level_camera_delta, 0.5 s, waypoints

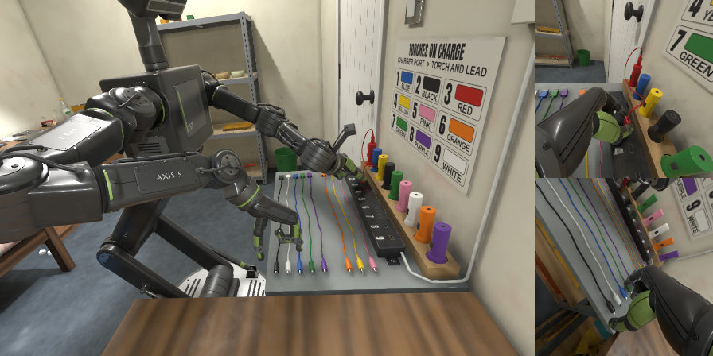R -18 397 447, -2 97 -26, 95 9 29, 48, tips 15 3 125, 15 90 125, 6 43 74, -10 40 66, -21 39 59. L 243 384 724, 72 69 0, 0 0 -100, 3, tips 17 -34 124, 16 -60 125, 7 -45 63, -10 -43 55, -22 -42 50. Base. Camera 1241, -5 44 90, 99 11 0

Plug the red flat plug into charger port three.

R500500500500500500501t501499500i500499500m500500500r500500500l500500500 L500504499505500500497t502463481i507536479m500500500r500500501l501501501 B500500500
